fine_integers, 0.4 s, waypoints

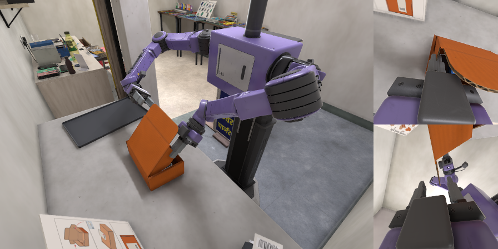R 470 -134 1030, -1 100 -3, -74 -3 -67, 55. L 481 96 935, 76 3 -65, 8 -100 5, 2. Base. Camera 694 530 1465, -42 -66 -63, -84 54 0
46984,-13426,103032,-15023,6560,6588,5457,48104,9645,93544,28357,1445,13148,153,0,0,0

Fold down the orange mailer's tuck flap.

46992,-10818,103032,-14999,6579,6614,5457,48202,9680,93432,28440,1436,12978,48,61,0,0
